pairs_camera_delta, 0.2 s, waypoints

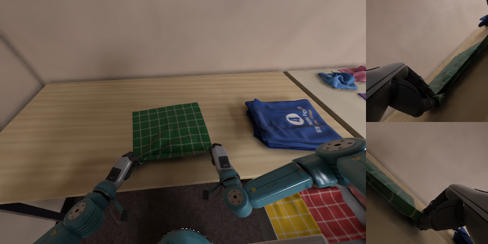R 124 123 591, -6 -1 100, -7 -100 -2, 0, tips 18 42 126, 22 51 126, 7 43 123. L -188 161 554, 16 6 99, -19 98 -3, 0, tips 13 -41 123, 20 -54 125, 4 -54 125. Base. Head -6 49. Camera 1329, 0 -66 -75

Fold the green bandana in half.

R: position x=+0 y=+0 z=+0 rotation rx=-0.1 ry=+0.0 rz=-0.1 thumb thumb_x=+0 thumb_y=+32 thumb_z=-15 index index_x=-3 index_y=-23 index_z=-11 middle middle_x=-1 middle_y=-5 middle_z=-3 | L: position x=-2 y=-3 z=-9 rotation rx=-2.5 ry=-1.0 rz=-0.2 grip=+10 thumb thumb_x=+2 thumb_y=+9 thumb_z=+1 index index_x=+1 index_y=-7 index_z=+0 middle middle_x=+0 middle_y=-7 middle_z=+0 | base forward=+0 left=+0 turn_left=+0.0
